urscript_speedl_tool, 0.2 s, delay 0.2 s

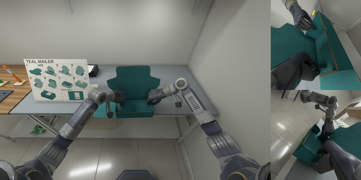R 102 542 409, -16 98 14, -99 -16 1, 4, tips 16 32 124, 16 58 124, 7 45 63, -10 43 56, -22 42 51. L -106 551 438, -18 90 41, -91 1 -41, 0, tips 15 -38 124, 17 -50 125, 6 -45 63, -10 -43 56, -22 -41 51. Base. Camera 1396, 0 71 71, 100 0 0

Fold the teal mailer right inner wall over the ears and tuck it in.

speedl(in_tool([0.003, 0.000, 0.019, 0.60, 0.00, -0.09]), a=5) # right
rq_move(255) # right
set_thumb([0.000, -0.005, 0.001]) # right
set_index([0.000, 0.008, 0.002]) # right
set_middle([0.000, 0.000, 0.007]) # right
set_ring([0.001, -0.006, 0.005]) # right
set_little([0.000, 0.000, 0.000]) # right
speedl(in_tool([-0.002, -0.001, -0.001, 0.00, 0.00, 0.00]), a=5) # left
rq_move(255) # left
set_thumb([0.000, 0.000, 0.000]) # left
set_index([0.000, 0.000, 0.000]) # left
set_middle([0.000, 0.000, 0.000]) # left
set_ring([0.000, 0.000, 0.000]) # left
set_little([0.000, 0.000, 0.000]) # left
set_base([0.000, 0.000, 0.00])
